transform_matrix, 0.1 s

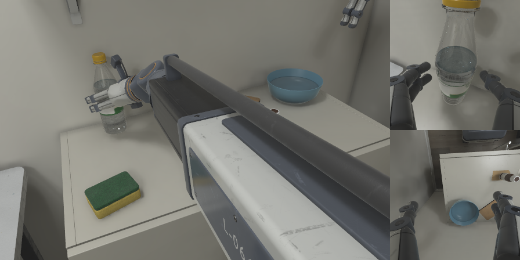R 615 -351 278, 0 0 -100, 0 100 0, 126, tips 0 -75 146, 12 74 147, -12 74 147. L 854 228 107, 84 35 -42, 39 -92 0, 86, tips 0 53 146, 12 -50 147, -12 -50 147. Camera 116 268 458, 78 -28 -56, -37 -93 -5
right matrix: -1.000 0.000 -0.002 0.615 0.000 1.000 0.000 -0.351 0.002 0.000 -1.000 0.278; gripper: 0.126; thumb: 0.000 -0.075 0.146; index: 0.012 0.074 0.147; middle: -0.012 0.074 0.147
left matrix: 0.387 0.388 0.836 0.854 0.167 -0.922 0.351 0.228 0.907 0.004 -0.421 0.107; gripper: 0.086; thumb: 0.000 0.053 0.146; index: 0.012 -0.050 0.147; middle: -0.012 -0.050 0.147

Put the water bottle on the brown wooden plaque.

right matrix: -1.000 0.000 -0.001 0.615 0.000 1.000 0.000 -0.351 0.001 0.000 -1.000 0.278
left matrix: 0.386 0.388 0.837 0.861 0.167 -0.922 0.350 0.231 0.907 0.005 -0.421 0.104; gripper: 0.079; thumb: 0.000 0.051 0.146; index: 0.012 -0.045 0.147; middle: -0.012 -0.045 0.147
